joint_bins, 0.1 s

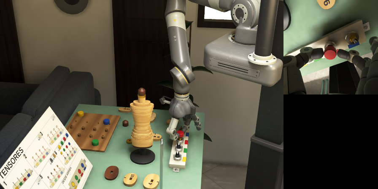R joints 17 82 31 138 59 -55 59, 267 120 56, 0 0 -100, 1 -100 0, 30, tips 0 -28 157, 30 100 174, 0 25 160, -30 103 173. Torso joints 970. Base. Camera -520 1336 981, 56 -69 -45, -78 -63 -1

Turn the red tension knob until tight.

129 129 129 128 129 127 133 28 128 131 127 128 123 131 128 122 126 128 124 132 128 128 128 128
